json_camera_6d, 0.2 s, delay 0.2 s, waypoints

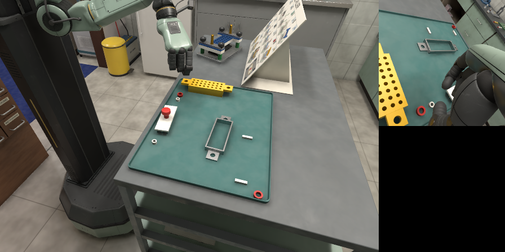R -29 -184 774, -2 74 68, 38 63 -68, 14, tips 22 33 129, 23 80 131, 8 52 89, -13 48 80. Camera 1370, 1 -74 -68
{"arm": {"position": [-0.029, -0.184, 0.774], "rotation": [0.925, -0.240, 0.294, 0.379, 0.633, -0.676], "gripper": 0.014, "thumb": [0.022, 0.033, 0.129], "index": [0.023, 0.080, 0.131], "middle": [0.008, 0.052, 0.089], "ring": [-0.013, 0.048, 0.080]}}

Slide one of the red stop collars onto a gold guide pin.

{"arm": {"position": [-0.031, -0.174, 0.777], "rotation": [0.938, -0.225, 0.264, 0.347, 0.640, -0.686], "gripper": 0.013, "thumb": [0.022, 0.033, 0.129], "index": [0.023, 0.080, 0.131], "middle": [0.008, 0.053, 0.089], "ring": [-0.013, 0.048, 0.080]}}
